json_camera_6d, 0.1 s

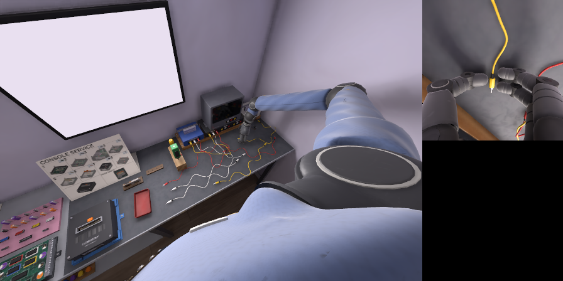R 248 -13 1181, -10 61 79, -8 78 -61, 16, tips 0 -20 159, 15 19 160, -15 19 160. Base. Head -29 52. Camera 928, 0 -62 -79
{"arm": {"position": [0.248, -0.013, 1.181], "rotation": [0.992, 0.124, 0.024, -0.083, 0.784, -0.615], "gripper": 0.016, "thumb": [0.000, -0.020, 0.159], "index": [0.015, 0.019, 0.160], "middle": [-0.015, 0.019, 0.160]}, "base": [0.000, 0.000, 0.000], "head": [-0.499, 0.901]}

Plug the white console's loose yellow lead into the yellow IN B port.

{"arm": {"position": [0.247, -0.014, 1.181], "rotation": [0.991, 0.131, 0.019, -0.091, 0.783, -0.615], "gripper": 0.009, "thumb": [0.000, -0.016, 0.159], "index": [0.015, 0.014, 0.160], "middle": [-0.015, 0.015, 0.160]}, "base": [0.000, 0.000, 0.000], "head": [-0.501, 0.900]}
